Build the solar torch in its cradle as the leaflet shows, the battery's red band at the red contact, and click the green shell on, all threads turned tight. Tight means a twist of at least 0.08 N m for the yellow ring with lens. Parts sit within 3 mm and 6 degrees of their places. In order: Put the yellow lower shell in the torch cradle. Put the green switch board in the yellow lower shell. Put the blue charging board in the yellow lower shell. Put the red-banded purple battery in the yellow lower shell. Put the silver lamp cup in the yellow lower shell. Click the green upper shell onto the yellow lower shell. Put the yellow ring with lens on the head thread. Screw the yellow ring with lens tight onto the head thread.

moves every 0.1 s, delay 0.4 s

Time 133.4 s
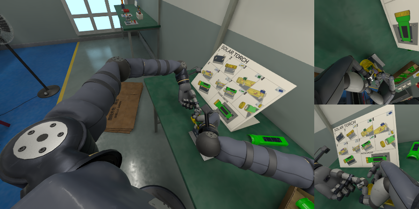C548 R550612335475556579595500530014t517526606i517568608m506543573r490541564l478540558e607577252 L548609340531500405500400500000t514460624i516447626m506456569r490459561l478460555e463564349 E537548

R502501488476500492500e495485513 L500503497515500505500
R502500491481500494500e496480513 L501503497516500505500
Re497486508 L501503497516500505500
R501500499498500499500 L502503497515500505500
R500500500 L502503497515500505500
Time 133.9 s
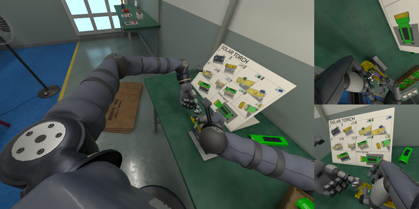C548 R552611328479573565595500530015t517526606i517568608m506543574r490540566l478539559e607579251 L548610339531513406504401488000t514460624i516447626m506456569r490459561l478460555e462560350 E537548

L501502497512501504500
L500501498506501502500
L500501500502500501500t502494498
hold
hold
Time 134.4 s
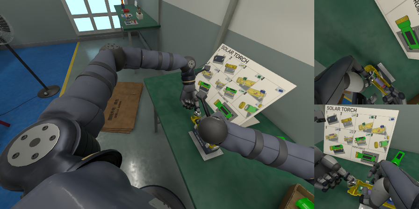C548 R553611325484584552595500530015t517526606i517568608m506543574r490540566l479539560e606574254 L549613338528542414513409460000t514460624i516447626m506456569r490459561l478460555e461552350 E537548

L499500499501496501500
L498501500502492501500
L497503502495494499500
L498505503487498496500
L499506504487500496500
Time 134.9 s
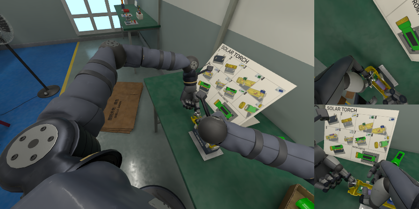C548 R553611326484584552595500530015t517526606i517568608m506543574r490540566l479539560e606573254 L549614338527547416514412455000t515460624i516447626m506456569r490459561l478460555e462550350 E537548

L499506503492500498500
L500504500496500499500
L500503499499500500500
L500501501504500501500
L500500501508500502500
